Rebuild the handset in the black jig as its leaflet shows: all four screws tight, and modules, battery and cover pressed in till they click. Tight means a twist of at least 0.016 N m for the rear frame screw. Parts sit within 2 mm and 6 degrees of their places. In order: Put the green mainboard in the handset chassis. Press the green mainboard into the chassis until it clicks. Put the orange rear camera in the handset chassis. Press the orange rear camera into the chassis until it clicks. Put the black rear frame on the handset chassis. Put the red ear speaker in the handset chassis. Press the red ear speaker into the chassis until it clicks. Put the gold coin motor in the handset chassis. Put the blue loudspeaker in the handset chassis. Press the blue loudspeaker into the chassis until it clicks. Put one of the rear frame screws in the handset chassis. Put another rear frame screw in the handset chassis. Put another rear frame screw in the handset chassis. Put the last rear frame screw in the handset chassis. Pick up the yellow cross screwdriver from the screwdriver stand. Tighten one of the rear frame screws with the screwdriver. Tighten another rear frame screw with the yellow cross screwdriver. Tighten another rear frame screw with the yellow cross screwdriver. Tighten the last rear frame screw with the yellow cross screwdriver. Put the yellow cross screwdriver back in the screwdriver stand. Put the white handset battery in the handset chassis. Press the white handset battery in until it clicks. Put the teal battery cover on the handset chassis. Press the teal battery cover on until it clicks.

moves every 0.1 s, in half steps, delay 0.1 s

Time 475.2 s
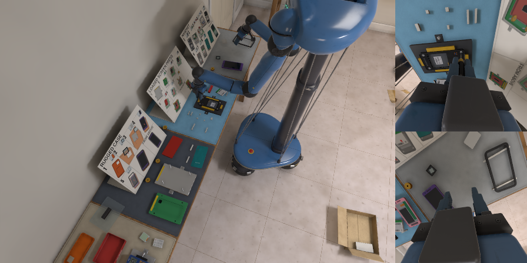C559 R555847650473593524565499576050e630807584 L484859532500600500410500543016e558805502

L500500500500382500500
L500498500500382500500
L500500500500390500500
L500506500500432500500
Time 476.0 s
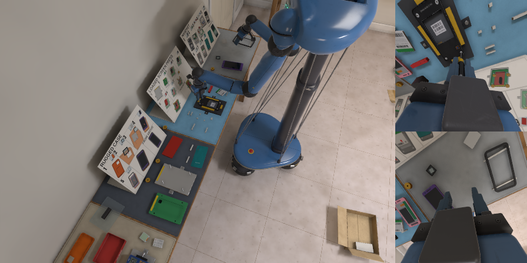C559 R556847650473593524565499576050e630807584 L484860532500600500412500453016e558804502

L499508497501620498500
L499508497501620498500
L500508500500620500500
L500508500499620502500
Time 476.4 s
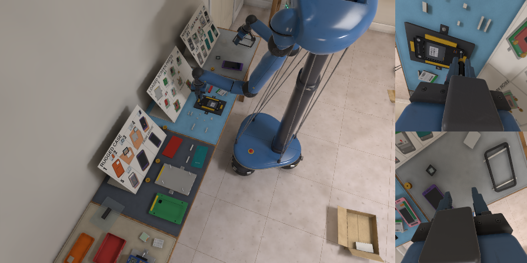C559 R556847650473593524565499576050e630807584 L484860532501600500412500547016e558804502

L500508500499620502500
L498508499500620500500
L498508499500620500500
L498508499500620500500
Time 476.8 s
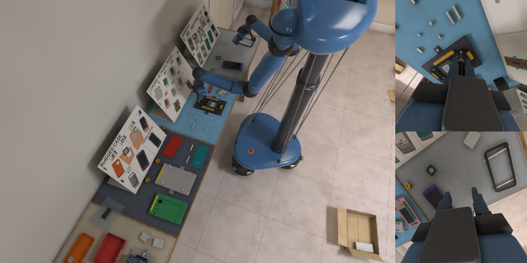C559 R556847650473593524565499576050e630807584 L484860532500600500482500598016e558805502

L498508499500620500500
L500508500500620500500
L498508499502620501500
L500508500502620501500
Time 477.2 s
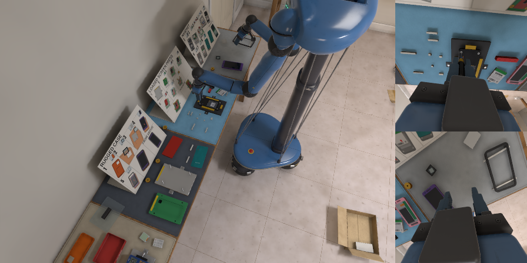C559 R556847650473593524565499576050e630807584 L484860532500600500566500576016e558804502

L499508502500620500500
L500508500499622502500
L500508500502620501500
L500508500500620500500
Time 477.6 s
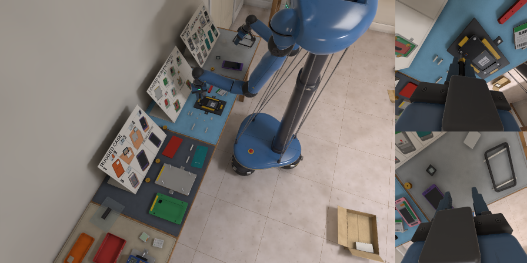C559 R556847650473593524565499576050e630807584 L484860532500600500600500495016e558805502

L500508500500620500500
L502508501500620500500
L502508501500612500500
L502508501500572500500
